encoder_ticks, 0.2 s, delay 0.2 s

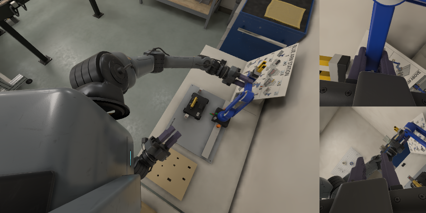R joints -49 -5 -40 118 -20 20 6, 233 144 1082, 76 58 30, 61 -47 -64, 30. L joints 26 45 -27 60 -19 39 -34, 677 383 994, 80 -60 1, -15 -22 -96, 26. Torso joints 488. Base. Head 85 68. Camera 165 56 1595, 3 37 -93, 100 -9 0
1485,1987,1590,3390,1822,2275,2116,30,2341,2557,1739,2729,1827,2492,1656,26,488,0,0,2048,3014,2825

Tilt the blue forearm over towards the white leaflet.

1486,1985,1589,3388,1821,2274,2115,30,2446,2495,1684,2496,1776,2596,1716,0,488,0,0,2048,3014,2825
